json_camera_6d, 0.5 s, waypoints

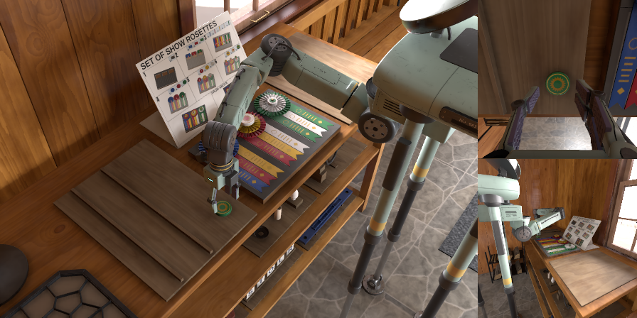R -46 113 1375, 1 69 73, 65 -55 52, 64. Base. Camera 1132, 0 -69 -72
{"arm": {"position": [-0.046, 0.113, 1.375], "rotation": [-0.759, -0.470, 0.451, 0.651, -0.554, 0.520], "gripper": 0.064}, "base": [0.000, 0.000, 0.000]}

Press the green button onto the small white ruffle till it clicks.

{"arm": {"position": [-0.047, 0.120, 1.385], "rotation": [-0.760, -0.469, 0.450, 0.650, -0.549, 0.525], "gripper": 0.064}, "base": [0.000, 0.000, 0.000]}
